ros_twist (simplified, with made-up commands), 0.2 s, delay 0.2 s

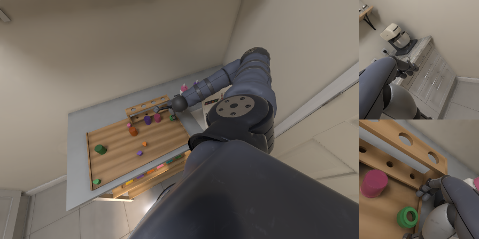R 389 -391 58, 0 0 -100, 80 -60 0, 69, tips 15 4 124, 23 89 125, 7 89 125, -10 40 66, -21 39 59. L 429 420 316, 32 11 -94, -88 -32 -34, 96, tips 15 12 123, 21 -106 124, 4 -106 125, -13 -107 122, -28 -104 102. Base. Head -54 55. Camera 92 -58 634, 34 -46 -82, -81 -59 0

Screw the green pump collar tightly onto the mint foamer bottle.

right_twist: {linear: {x: -0.002, y: -0.002, z: -0.056}, angular: {x: 0.00, y: 0.00, z: 0.00}}
right_gripper: {position: 0.031}
right_thumb: {thumb_x: 0.000, thumb_y: 0.032, thumb_z: 0.000}
right_index: {index_x: 0.000, index_y: -0.039, index_z: 0.000}
right_middle: {middle_x: 0.000, middle_y: -0.040, middle_z: 0.000}
right_ring: {ring_x: 0.000, ring_y: 0.000, ring_z: 0.000}
right_little: {little_x: 0.000, little_y: 0.000, little_z: 0.000}
left_twist: {linear: {x: 0.000, y: 0.000, z: 0.000}, angular: {x: 0.00, y: 0.00, z: 0.00}}
left_gripper: {position: 0.096}
left_thumb: {thumb_x: 0.000, thumb_y: 0.000, thumb_z: 0.000}
left_index: {index_x: 0.000, index_y: 0.000, index_z: 0.000}
left_middle: {middle_x: 0.000, middle_y: 0.000, middle_z: 0.000}
left_ring: {ring_x: 0.000, ring_y: 0.000, ring_z: 0.000}
left_little: {little_x: 0.000, little_y: 0.000, little_z: 0.000}
cmd_vel: {linear: {x: 0.000, y: 0.000}, angular: {z: 0.00}}
head: {pan: 0.00, tilt: 0.00}
